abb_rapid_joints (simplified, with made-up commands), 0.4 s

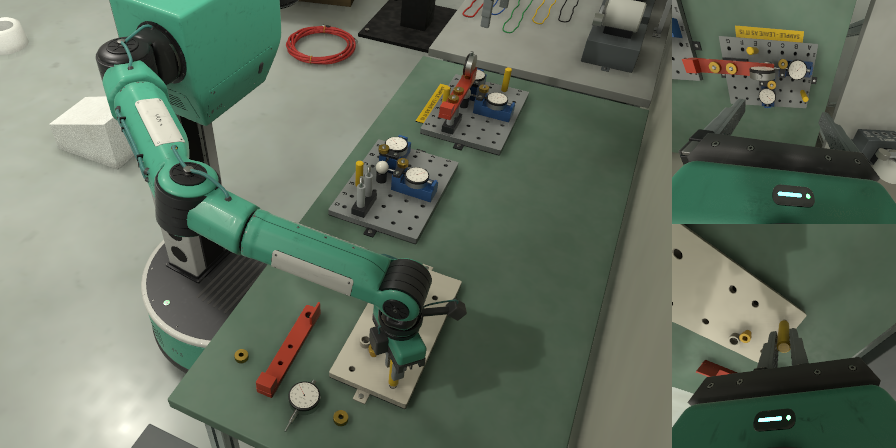R joints 90 35 -100 47 -83 82 -40, 778 -408 76, 0 0 -100, 78 -62 0, 17. L joints 104 71 -86 93 96 -107 23, 552 502 273, 0 0 -100, 0 100 0, 110. Torso joints 599. Base. Camera 1019 -975 1028, -38 60 -71, 85 53 0
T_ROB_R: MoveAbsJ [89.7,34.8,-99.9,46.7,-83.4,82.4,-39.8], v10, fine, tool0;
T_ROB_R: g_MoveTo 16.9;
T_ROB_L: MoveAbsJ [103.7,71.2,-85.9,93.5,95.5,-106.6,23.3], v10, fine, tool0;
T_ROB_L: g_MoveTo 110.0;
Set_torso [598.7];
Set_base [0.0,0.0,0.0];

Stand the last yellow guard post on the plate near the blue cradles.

T_ROB_R: MoveAbsJ [92.7,36.4,-99.6,57.0,-83.9,84.4,-31.3], v150, fine, tool0;
T_ROB_R: g_MoveTo 7.9;
Set_base [0.2,0.1,0.0];
